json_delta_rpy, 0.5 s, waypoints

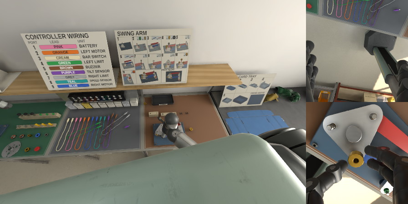R 324 -165 892, 0 0 -100, 55 -84 0, 30, tips 0 -24 145, 23 21 147, 0 24 146, -23 90 138. L 361 429 1403, 0 0 -100, 0 -100 0, 126, tips 0 76 145, 23 -74 147, 0 -74 147, -23 -74 147. Base. Head -13 56. Camera 122 -15 1639, 54 -13 -83, -22 -97 0

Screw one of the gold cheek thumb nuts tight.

{"right": {"position": {"x": 7.3, "y": -3.7, "z": 0.0}, "rotation": {"roll": 0.1, "pitch": 0.2, "yaw": 64.7}, "grip": 0.22, "thumb": {"thumb_x": 0.0, "thumb_y": 0.2, "thumb_z": -0.4}, "index": {"index_x": 0.0, "index_y": 1.2, "index_z": -0.3}, "middle": {"middle_x": 0.0, "middle_y": -2.0, "middle_z": 0.0}, "ring": {"ring_x": 0.0, "ring_y": 12.6, "ring_z": -9.7}}, "left": {"position": {"x": 0.0, "y": 0.3, "z": -0.2}, "rotation": {"roll": 0.1, "pitch": -0.1, "yaw": 0.0}}, "base": {"forward": 0.1, "left": 0.0, "turn_left": 0.0}, "head": {"pan": 0.1, "tilt": 0.0}}
